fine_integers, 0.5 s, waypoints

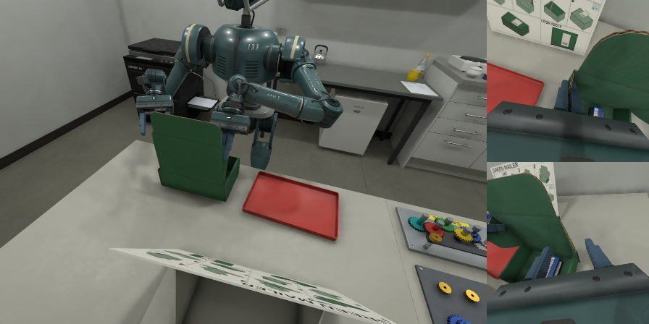R 524 -140 997, 77 40 -50, 45 -89 -2, 65. L 551 107 986, 70 7 -71, 9 -100 0, 2. Base. Camera 1040 290 1387, -75 -19 -63, -29 95 6
52353,-14030,99672,-24550,-5710,-14136,6475,55133,10651,98605,-28689,-1354,-11765,233,0,0,0

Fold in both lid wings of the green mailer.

51161,-17328,99474,-20722,-8553,-14535,6475,55200,10730,98329,-28655,-1327,-11553,1,6,-19,-1
